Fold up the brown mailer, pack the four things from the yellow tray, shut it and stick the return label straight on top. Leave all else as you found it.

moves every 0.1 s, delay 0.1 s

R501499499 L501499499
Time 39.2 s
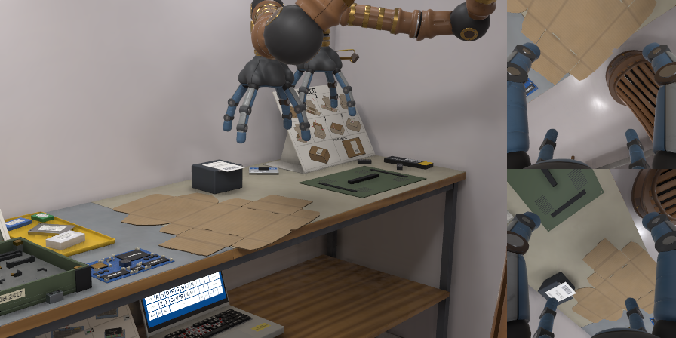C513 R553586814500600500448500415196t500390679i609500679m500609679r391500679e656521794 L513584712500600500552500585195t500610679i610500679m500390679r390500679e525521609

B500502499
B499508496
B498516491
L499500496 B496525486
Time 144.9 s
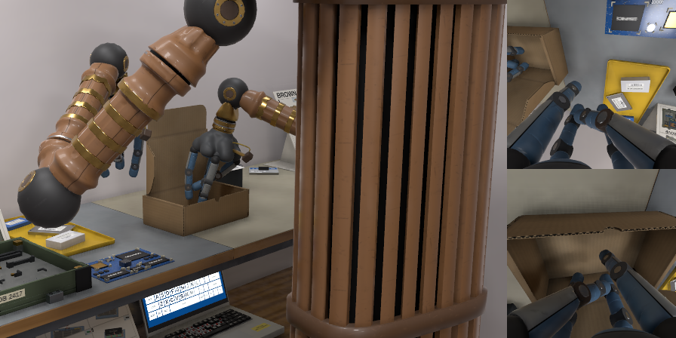C513 R474633752472596499404472495000t500528660i530503690m499536689r466501690e588600722 L424605694498594534505534406000t500475661i532495690m499467688r468496689e415590580

R541467492499498503500t500498502m500498500 L478492465485502500500t500498499
R543474497500495502500e528501497 L491496486492501500500m500501500
R546479506502493501500e541488512
R550482514502492500500e553474525
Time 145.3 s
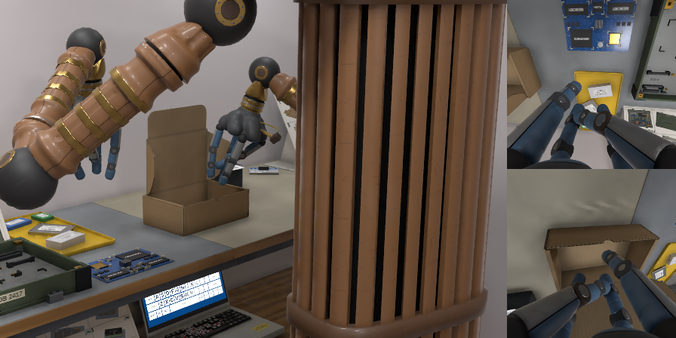C513 R491619748465594499407465491000t500527661i532506690m499536690r468503690e600604717 L415602678500599515503515401000t500474661i532495690m499467689r468496689e408582576

R554486521501492499500t500501499m500498500e557470524
R556491525501492499500e550478511 L501500499
R539494519 Lt500498499
R516497507500498500500
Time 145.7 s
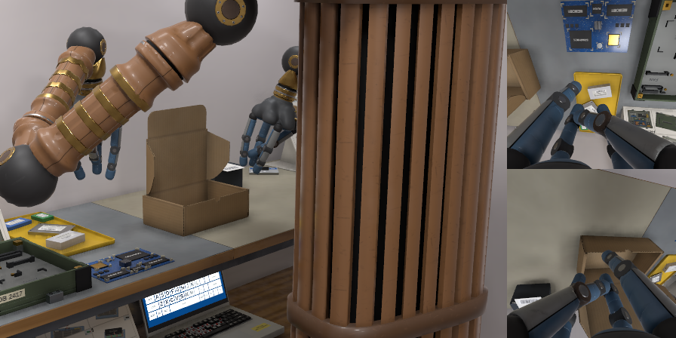C513 R512613757465594499408466479000t500527660i532506690m499536690r468503690e623594724 L416602678500599514503514401000t500474661i532495690m499466689r468496689e407582577

Lt500499499
Lt500498499
R501500500
Lt500499499
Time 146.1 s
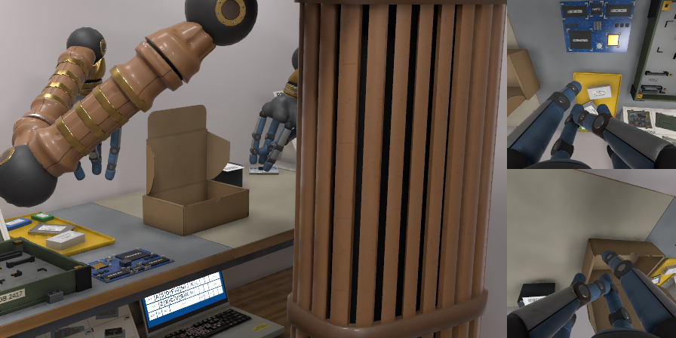C513 R516613759465594498409466478000t500527660i532506690m499536690r468503690e626594723 L415602678500599514503514401000t500473661i532495690m499466689r468496689e407582577

R503499500 Lt500497497
R503500500
R503500500 Lt500498499
Lm500502500
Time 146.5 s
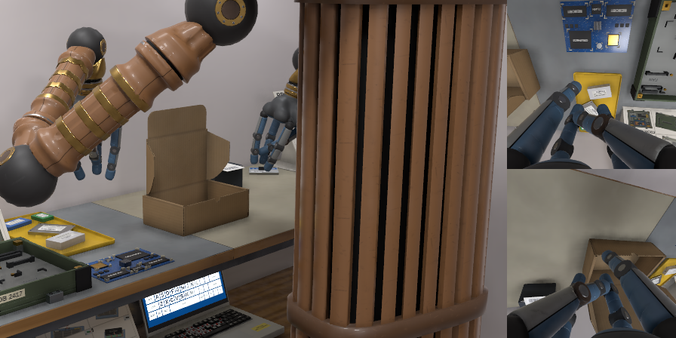C513 R517613759465594498409466478000t500527660i532506690m499536690r468503690e626594723 L416602678500599514503514401000t500473661i532495690m499466689r468496689e407582577

Lt500497498
Lt500499500m500502500
Lt500501500i501500500m500501500r499500500
Lt500521515i514501501m500489501r485501502
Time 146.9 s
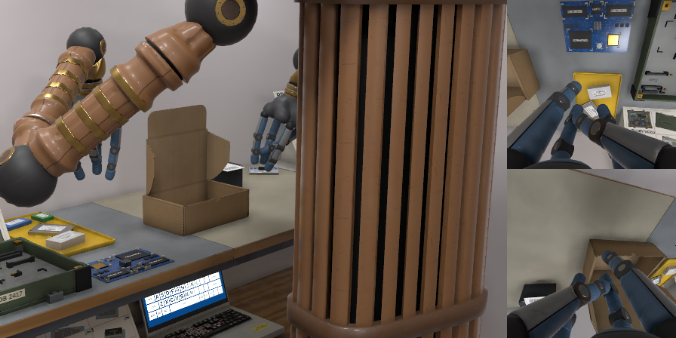C513 R517613759466594498409466478000t500527660i532506690m499536690r468503690e626594723 L415602678500599514503514401000t500472661i532495690m499464690r468496689e407582577

Lt500558528i541502501m500463500r459502501
Lt500592526i561504494m501442494r445503496
Lt500611503i556504491m501446491r441503489
Li543503488m501458488r456502488
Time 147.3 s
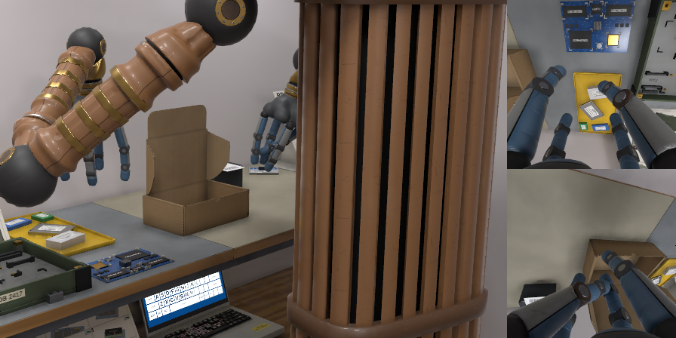C513 R517613759466594498409466478000t500527660i532506690m499536690r468503690e626594723 L415602678500599514503514401106t500548691i577498689m500422689r425499690e407582577

hold
Lt500514494
Lt500505498
L497504502500499500500t500495499i498500499m500502499r502500499e496495500
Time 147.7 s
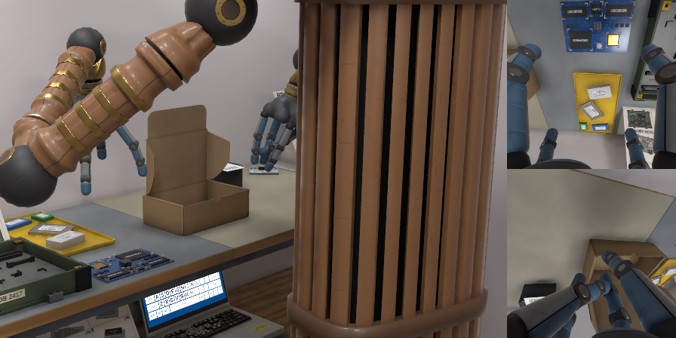C513 R517613759466594498409466478000t500527660i532506690m499536690r468503690e626594723 L415602678500599514503514401195t500608679i609500679m500391679r391500679e407582577

L485520511497495500500t500487500i491500500m500508500r508500500e482477499
L472536519495492499500t500487500i489500500m500512500r511500500e469458503
L465543523494490499500t500492500i489500500m500512500r511500500e466452510
L464544524495489499500t500495500i490500500m500511500r511500500e479470520
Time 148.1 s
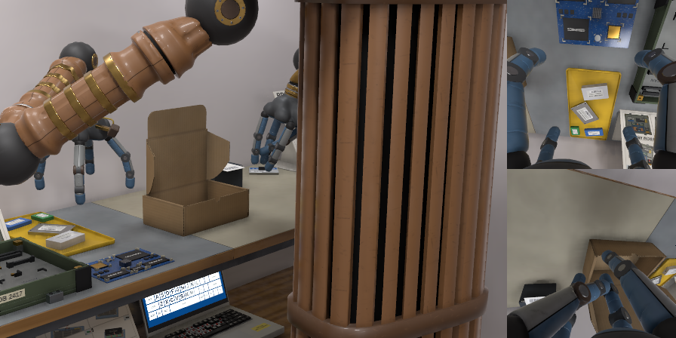C513 R517613759465594498409466478000t500527660i532506690m499536690r468503690e626594723 L407613684500600508512508401175t500596679i599500679m500401679r401500679e400572577

L465543524495490500500t500497500i490500500m500511500r511500500e493493527
L469539521496491500500t500496500i489500500m500511500r511500500e500504528
L483522512t500494500i489500500m500511500r511500500
R501499499 L495506503500498501500t500493500i489500500m500512500r511500500
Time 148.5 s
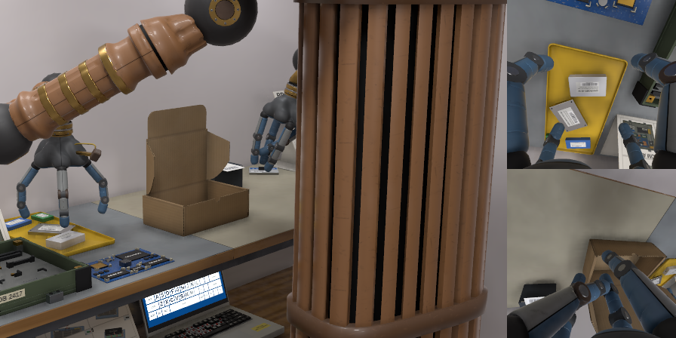C513 R517613759466594498409466478000t500527660i532506690m499536690r468503690e626594723 L392631693501600499526499403156t500590679i586500679m500415679r414500679e394565588

Lt500492500i489500500m500512500r511500500
Lt500492500i489500500m500512500r511500500
L501499499t500492500i489500500m500512500r511500500
Lt500491500i489500500m500512500r512500500
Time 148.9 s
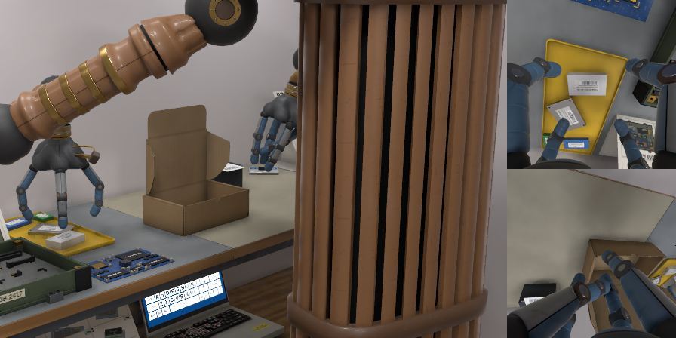C513 R517613759465594498409466478000t500527660i532506690m499536690r468503690e626594723 L392632693500600500526500404131t500580679i573500679m500429679r428500679e394566589

Lt500491500i488500500m500512500r512500500
Lt500491500i488500500m500511500r512500500
Lt500489500i495500500m500505500r505500500
Lt500488500i494500500m500504500r506500500
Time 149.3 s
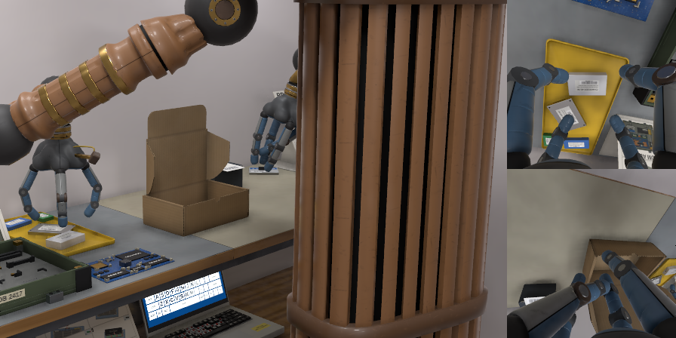C513 R517613759466594498409466478000t500527660i532506690m499536690r468503690e626594723 L392632693500600500526500404106t500569679i559500679m500443679r442500679e395566589

Lt500488500
Lt500497499i491500498m500508498r508500498
Lt500488496i479500494m500520494r520500494
Lt500497500i501500500m500499500r499500500
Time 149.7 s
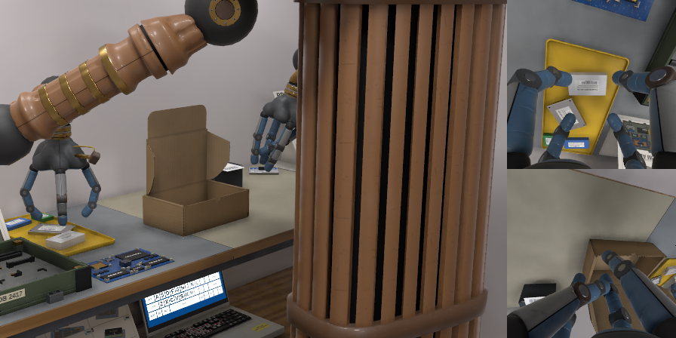C513 R517613759466594498409466478000t500527660i532506690m499536690r468503690e626594723 L392632693500600500526500404083t500556678i548500677m500453677r452500677e395566589

L501509500i506500502
L502524500
L503530500r496500501
L502526499
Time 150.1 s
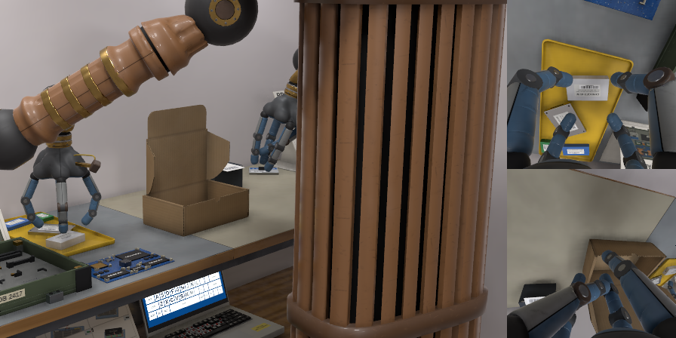C513 R517613759466594498409466478000t500527660i532506690m499536690r468503690e626594723 L392639693500600500526500404088t500554679i553500679m500447679r447500679e396568589

L501519499
L501514499
L500507499e500500502
L501502500
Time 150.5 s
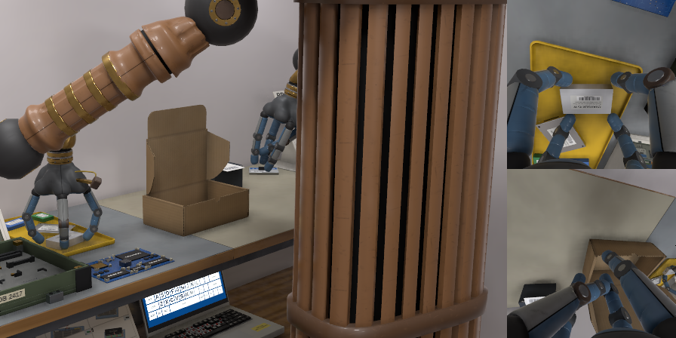C513 R517613759466594498409466478000t500527660i532506690m499536690r468503690e626594723 L392647693500600500526500404089t500554679i554500679m500446679r446500679e398572589

hold
Lt500499500i499500500r501500500
Lt500493500i493500500m500506500r506500500
Lt500488500i488500500m500511500r512500500
Lt500488500i487500500m500512500r512500500
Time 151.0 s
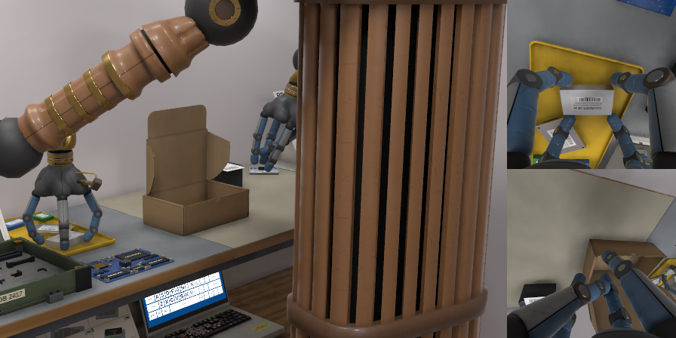C513 R517613759466594498409466478000t500527660i532506690m499536690r468503690e626594723 L392647694500600500526500404086t500552679i552500679m500447679r448500679e398572589

Lt500496500i494500500m500512500r507500500
Lt500497498i495499498m500504498r505501498
Lt500493496i490499495m501509496r511501495
Lt500489495i484498493m502513494r516502493
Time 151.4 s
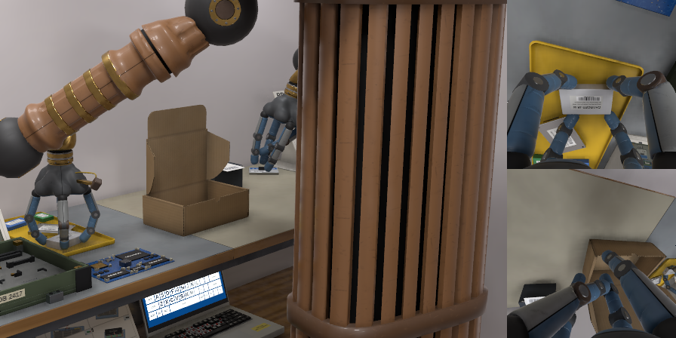C513 R517613759466594498409466478000t500527660i532506690m499536690r468503690e626594723 L392647693500600500526500404072t500546680i545501680m499454680r453499680e398572589

Li485498494
Lt500491497i487498495r514503495
Li487497496r514504496
L501497499
L501494499
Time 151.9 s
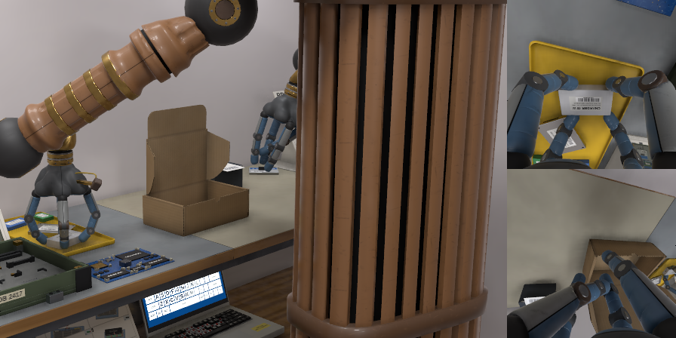C513 R517613759466594498409466478000t500527660i532506690m499536690r468503690e626594723 L392647693500600500526500404070t500544678i543502678m499455678r455498678e398572589

L500489499
L500484499i487496496m503512496r514505495
L501477500
L501471500
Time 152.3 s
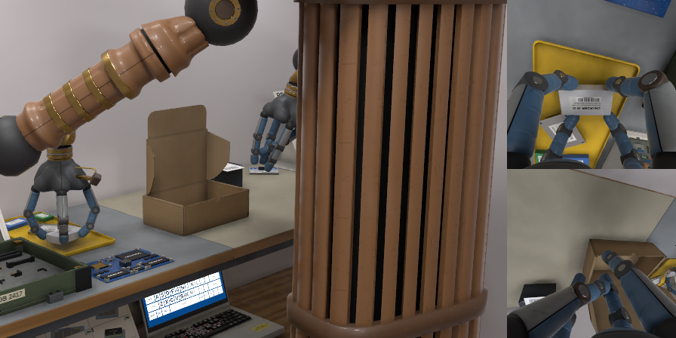C513 R517613759466594498409466478000t500527660i532506690m499536690r468503690e626594723 L392643693500600500526500404070t500544678i543502678m499455678r455499678e397570589

L502477499
L501489500i487495496m504512496r514506495
hold
hold
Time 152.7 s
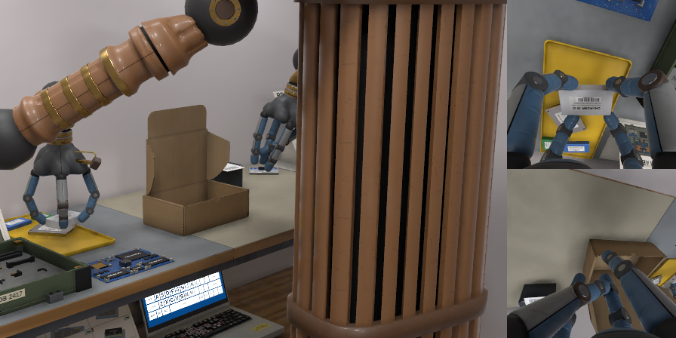C513 R517613759465594498409466478000t500527660i532506690m499536690r468503690e626594723 L392635693500600500526500404070t500544678i544501678m499455678r455499678e396568589

L501499499
Li487494495r514507495
L505495500
L521481503500502500500e496494506
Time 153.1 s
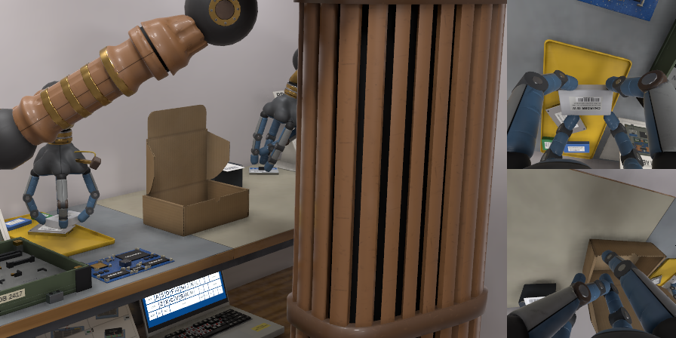C513 R517613759466594498409466478000t500527660i532506690m499536690r468503690e626594723 L393635693500600500526500404070t500544678i543501678m499455678r455499678e396568589

L539468504500504500500e495492510
L550470499500505500500e498497509
L555479494500505500500i488494496m506513496r514508495e495491506
L557489487500505500500e494488504
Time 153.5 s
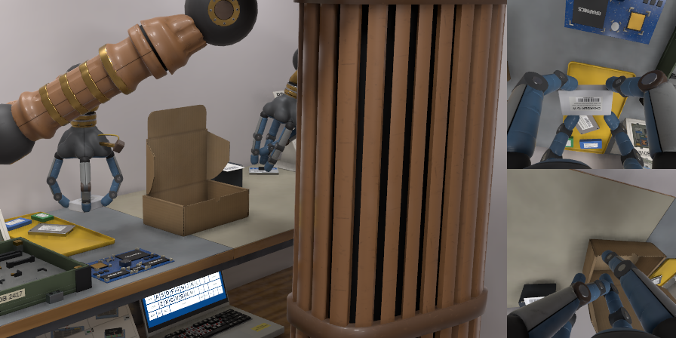C513 R517613759466594498409466478000t500527660i532506690m499536690r468503690e626594723 L413623694499600500520501402070t500544678i543501678m499455678r454499678e394564591

L557496484499505499500e498497504
L559500490499504498500e496492515
L559501500500504499500e496491528
L555501514500505499500e503500542
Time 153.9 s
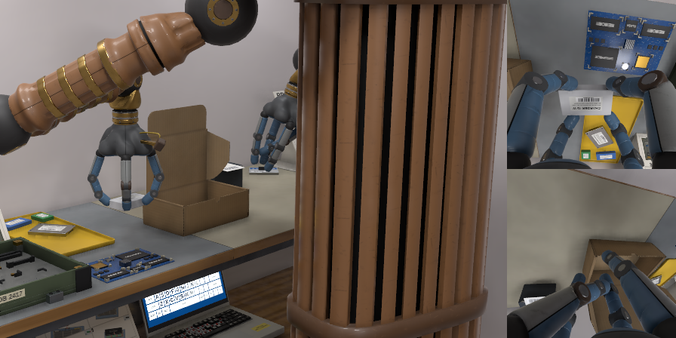C513 R517613759466594498409466478000t500527660i532506690m499536690r468503690e626594723 L438622690499600501513501401070t500544678i543501678m499455678r454499678e392561597

L551501527499505499500e510508553
L546501537499505499500e515507559
L542502542500504499500e518504559
L540501544i488493496m507513495r514509495e520502557
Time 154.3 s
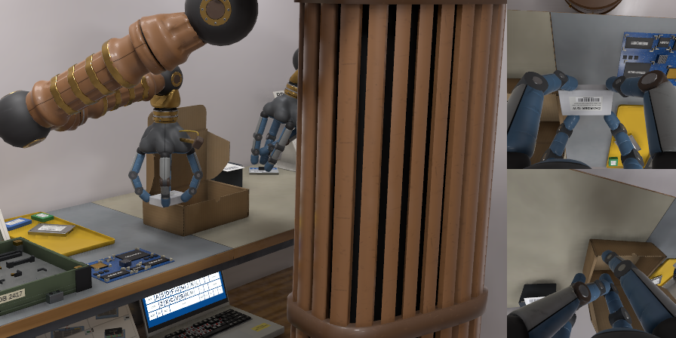C513 R517613759466594498409466478000t500527660i532506690m499536690r468503690e626594723 L456623703500600499507499400070t500544678i543501678m499455678r454499678e396563616

L539501544e524502555
L539501544e526501553
L535502546e527498550
L524502550e527494546
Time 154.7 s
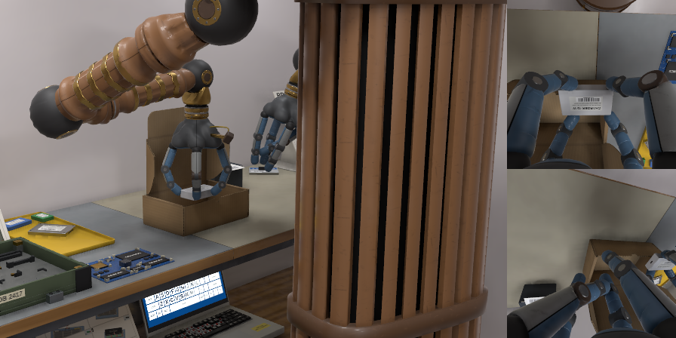C513 R517613759466594498409466478000t500527660i532506690m499536690r468503690e626594723 L473624723500600498506498400070t500545678i543501678m499455678r454500678e406563641

L509502553i488492496m508512496e523490539
L487503550e514488527
L473508542e508491516
L478527523e507505504
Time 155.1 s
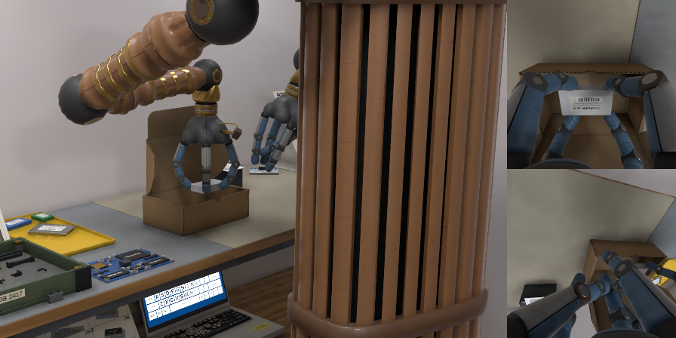C513 R517613760465594498409466478000t500527660i532506690m499536690r468503690e626594723 L473626746500600498506498400070t500545678i544501678m499455678r454500678e416559659

L490542506
L497541499e510525492
L498530499e509520493
L499519498
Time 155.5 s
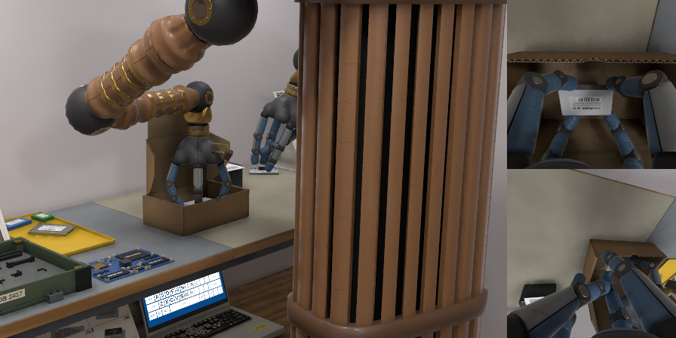C513 R517613759465594498409466478000t500527660i532506690m499536690r468503690e627594723 L470644750500600499506499400070t500545678i544501678m499455678r454500678e420567658

L499512498t500493498i491496497m504509497r510504497
L499506499t500498499i497498499m502503499r503502499
Lt500501500i501500500m500499500r499500500
Lt500502500i501500500m500499500r499501500
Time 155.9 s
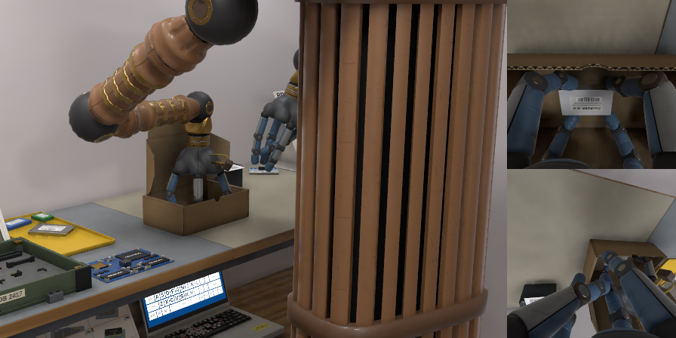C513 R517613759465594498409466478000t500527660i532506690m499536690r468503690e627594723 L470647750500600500506500400072t500546678i544502678m498454678r453499679e421568657

Lt500502500i502499500m501498500r498501500
Lt500502500i503499500m501498500r498501500
Lt500506500i508499500m501493500r494501500
Lt500507500i509499500m501492500r493501500
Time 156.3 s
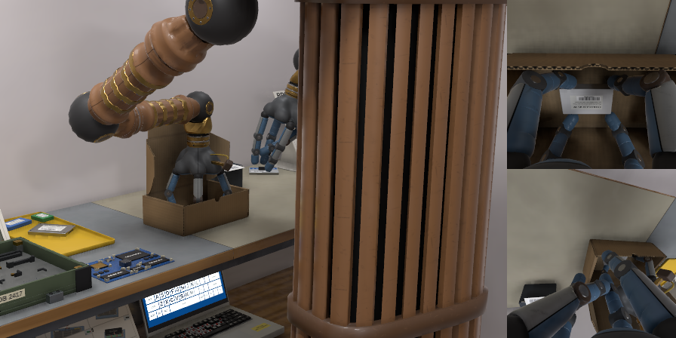C513 R517613759465594498409466478000t500527660i532506690m499536690r468503690e626594723 L470647750500600500506500400077t500548679i547501679m499452678r451499679e421568657

Lt500505500i506499500m501495500r495501500
Lr498500500
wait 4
L499499498
L498499498
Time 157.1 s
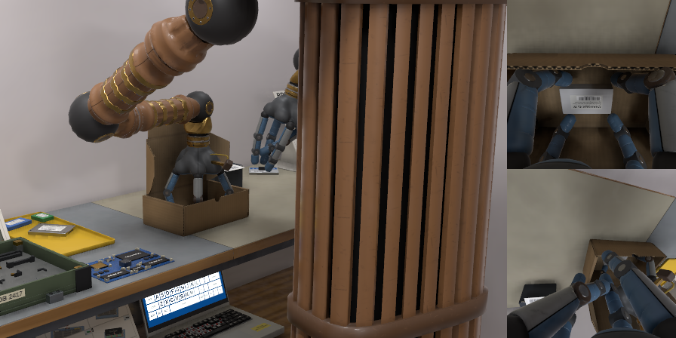C513 R517613759465594498409466478000t500527660i532506690m499536690r468503690e626594723 L469647750500600500506500400089t500554679i554500679m500446678r445500679e421568657

hold
hold
L500497499
L500485499
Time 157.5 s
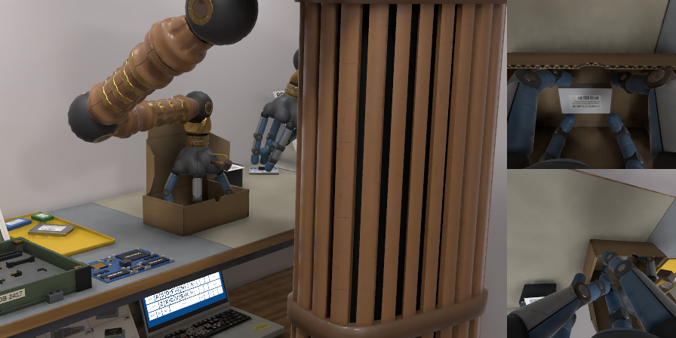C513 R517613759465594498409466478000t500527660i532506690m499536690r468503690e626594723 L469647749500600500506500400089t500554679i554500679m500446678r445500679e421568657

L501470498t500504500i504500500m500497500r497500500
L506456493500498500500t500509500i509500500m500491500r491500500e492485504
L513452485500495500500t500511500i511500500m500489500r489500500e491485503
L521464471500494500500e493496496
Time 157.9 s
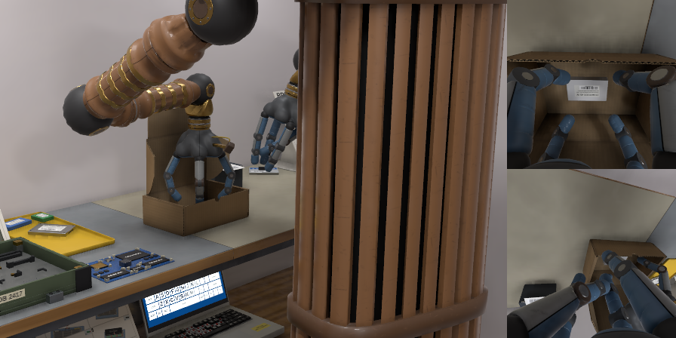C513 R517613760465594498409466478000t500527660i532506690m499536690r468503690e626594723 L471632748500600500508500400100t500560679i560500679m500441678r440500679e418565657

L524481458499494500500e495508487
L507492449499494500500e488514472
L484495447499493500500e477509460
L468497448499493499500e467493455
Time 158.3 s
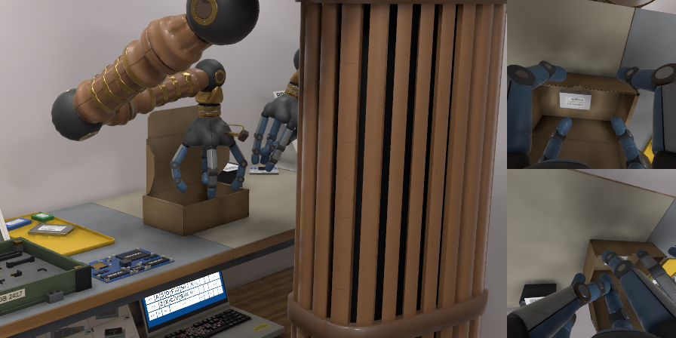C513 R517613760465594498409466478000t500527660i532506690m499536690r468503690e626594723 L476624730499600501518501402111t500566679i565500679m500435678r434500679e414566650

L461498451499494499500e467489452
L460498452498494500500e473496448
L460498452498493500500e479501445
L460498454498493500500e482499443
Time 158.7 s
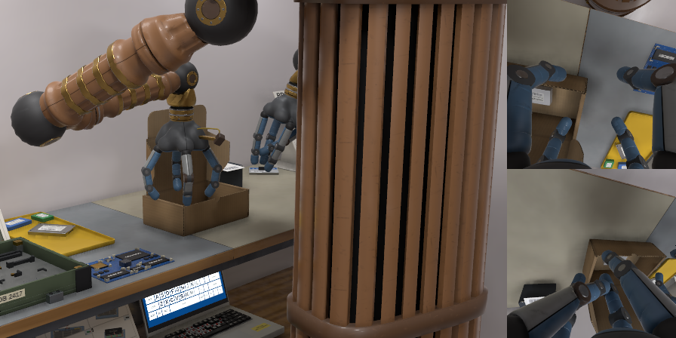C513 R517613759465594498409466478000t500527660i532506690m499536690r468503690e626594723 L460623709500600501527501404112t500566679i565500679m500435678r434500679e400565627

L458498456499494500500e485497443
L452498465499494500500e488493448
L447499477498494500500e490491457
L444499495498493500500e492489476
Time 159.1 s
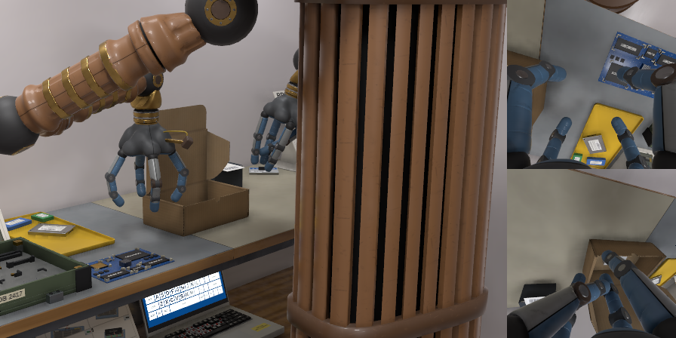C513 R517613759465594498409466478000t500527660i532506690m499536690r468503690e626594723 L440622692500600501536501407112t500566679i565500679m500435678r434500679e394564602

L444499512499493500500e493488494
L445498523500494500500
L447499527500494501500
L448501528500493501500
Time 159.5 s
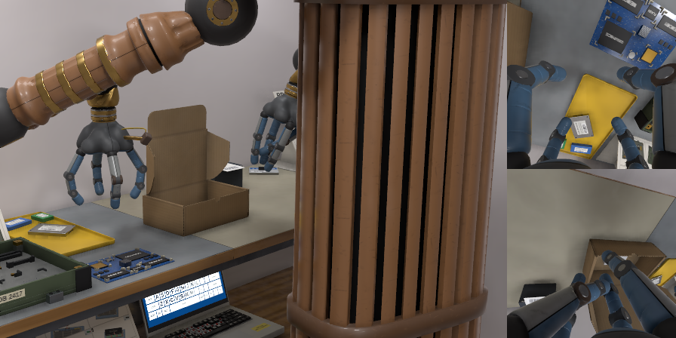C513 R517613759466594498409466478000t500527660i532506690m499536690r468503690e626594723 L413622699501600500546499411112t500566679i565500679m500435678r434500679e391558598

L449503528500493501500e497489522
L449507528501494501500e498490523
L449512528501494502500e501494525
L451519527501494502500e505501528
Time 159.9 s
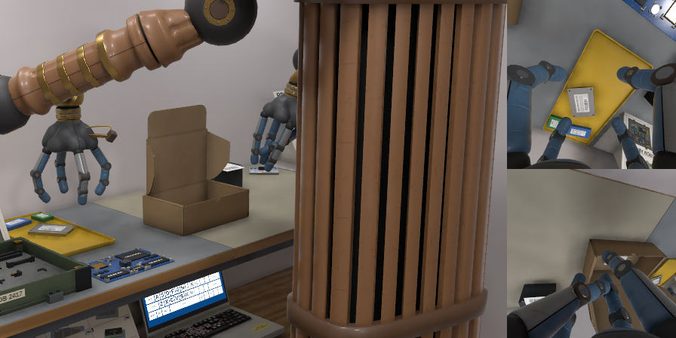C513 R517613759466594498409466478000t500527660i532506690m499536690r468503690e626594723 L393625710501600499554498416112t500566679i565500679m500435678r434500679e390555605

L456521524501494502500e508506528
L474514514
L492504504
hold
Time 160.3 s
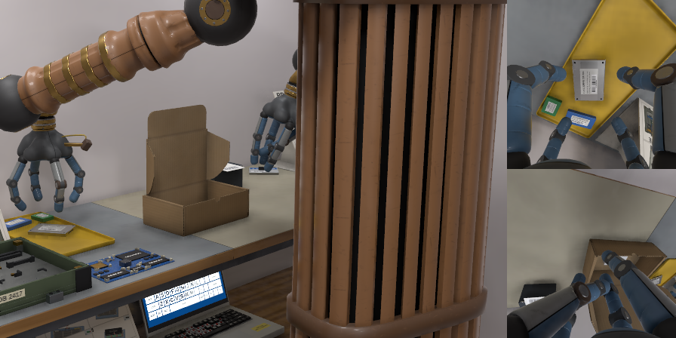C513 R517613760466594498409466478000t500527660i532506690m499536690r468503690e626594723 L377632718501600499559498419112t500566679i565500679m500435678r434500679e392555615

hold
hold
hold
L502500501
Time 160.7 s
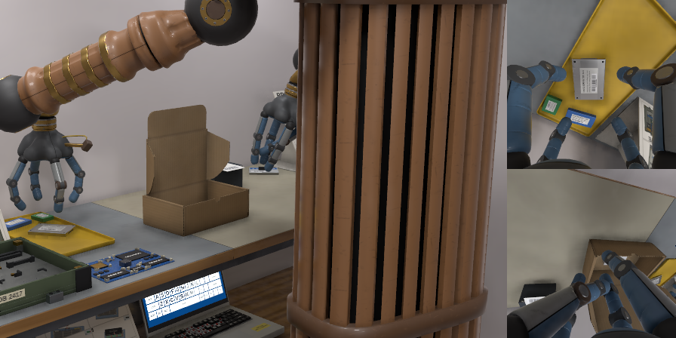C513 R517613759465594498409466478000t500527660i532506690m499536690r468503690e626594723 L377632718500600500559500419112t500566679i565500679m500435678r434500679e392556615

hold
hold
hold
L501515499
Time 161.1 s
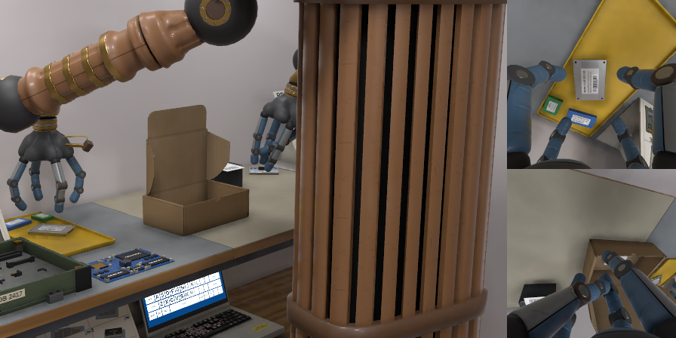C513 R517613759466594498409466478000t500527660i532506690m499536690r468503690e626594723 L377632719500600500559500419112t500566679i565500679m500435678r434500679e392556615

L501530500
L501531500
L500522500
L501516499
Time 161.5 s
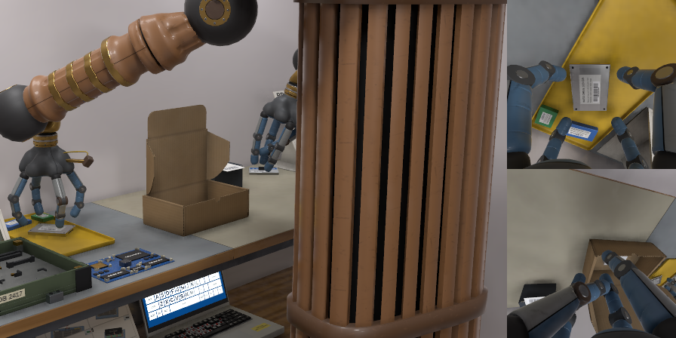C513 R517613759466594498409466478000t500527660i532506690m499536690r468503690e626594723 L377644719500600499559499419112t500566679i565500679m500435678r434500679e395561616

L501511498e502502503
L501505496
L500502494
L500501493i501500500
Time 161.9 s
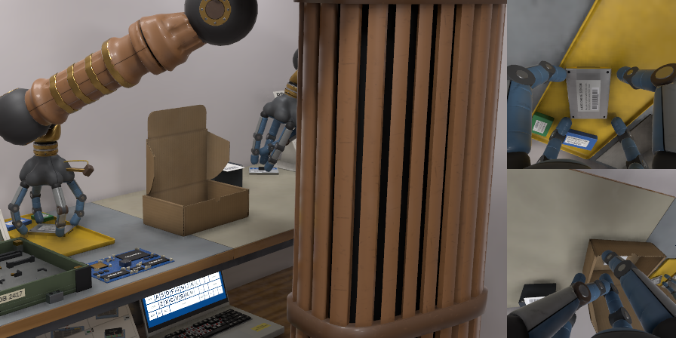C513 R517613759465594498409466478000t500527660i532506690m499536690r468503690e626594723 L377647718500600500559500419112t500566679i565500679m500434678r434500679e395562616

L499501493
L499502493i501500501m500499501
L500502493
L501503496
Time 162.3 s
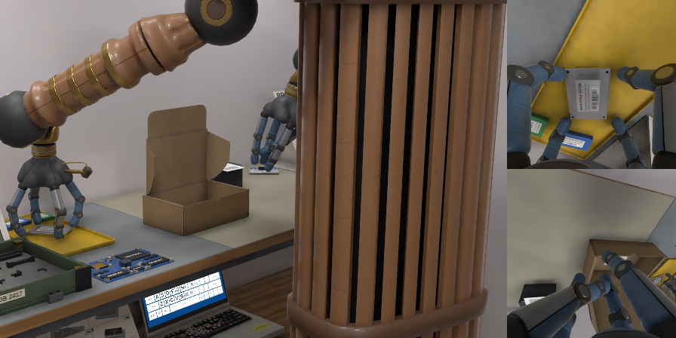C513 R517613759465594498409466478000t500527660i532506690m499536690r468503690e626594723 L377648715500600500559500419113t500566679i567500679m500433679r434500679e395563613

L501503500m500501500
L501504502i499500500
L502506503i499500500
Lt500495500i494499500m500505500r506499500
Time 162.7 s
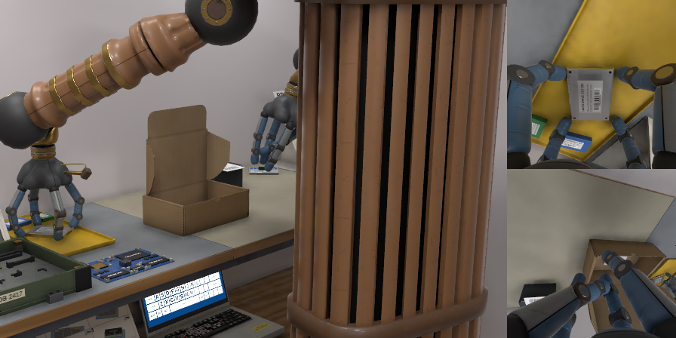C513 R517613759465594498409466478000t500527660i532506690m499536690r468503690e626594723 L377648715500600500559500419112t500566679i566501679m500434679r434501679e395563613

Lt500489500i490499500m500510500r512499500
Lt500488500i488498500m501512500
Lt500502500i498498500m501512500r512499500
Lt500497500i497499500m500503500r503499500
